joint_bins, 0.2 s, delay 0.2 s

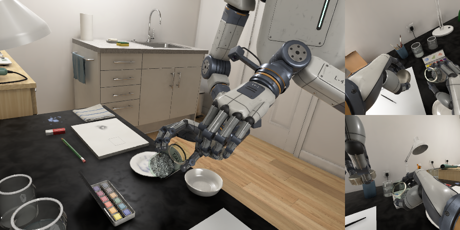R joints -3 19 -63 82 86 74 -20, 383 -63 127, 87 26 -42, 49 -63 61, 49, tips 16 14 124, 21 76 125, 4 81 126, -12 79 121, -28 76 109. L joints 4 20 -50 127 -23 -80 62, 375 25 196, 24 -15 -96, -97 -11 -23, 41, tips 15 -17 124, 21 -72 125, 4 -75 126, -12 -67 122, -28 -69 109. Torso joints 681. Camera 703 270 401, -63 -69 -36, -76 64 11

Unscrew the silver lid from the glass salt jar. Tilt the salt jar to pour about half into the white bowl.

123 135 128 139 130 122 99 91 128 128 128 128 128 128 128 128 128 128 128 128 128 128 128 123 149 131 135 137 144 124 68 128 128 128 128 128 128 128 128 128 128 128 128 128 128 128 128
